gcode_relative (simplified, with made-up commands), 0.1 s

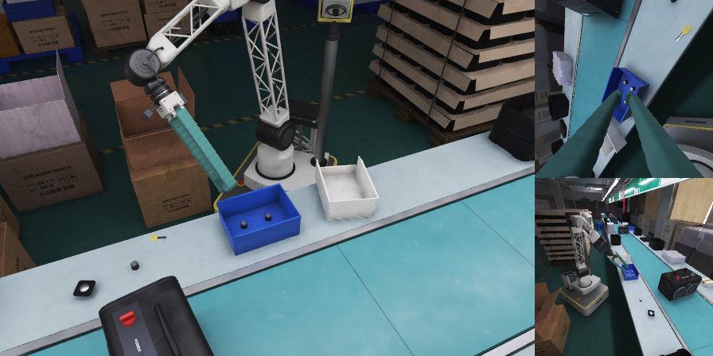R 719 88 161, 12 64 -76, -34 -70 -64, 13. Camera 1480 549 972, -69 -29 -67, -38 93 -1

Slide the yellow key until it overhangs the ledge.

G91 G1 X13.3 Y-18.5 Z-6.6 A1.4 B-0.8 C0.1 S10.2
